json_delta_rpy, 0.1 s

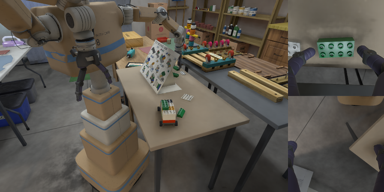R 319 -259 306, 0 0 -100, 0 100 0, 126, tips 0 -74 146, 0 74 147. L 218 701 30, 0 0 -100, -85 53 0, 71, tips 0 44 146, 0 -43 147. Base. Camera 775 -581 604, -49 68 -54, 82 57 -3

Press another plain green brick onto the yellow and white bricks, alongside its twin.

{"left": {"position": {"x": 0.0, "y": 0.1, "z": -2.0}, "grip": 0.50, "thumb": {"thumb_x": 0.0, "thumb_y": -1.6, "thumb_z": 0.0}, "index": {"index_x": 0.0, "index_y": 1.3, "index_z": -0.2}}}
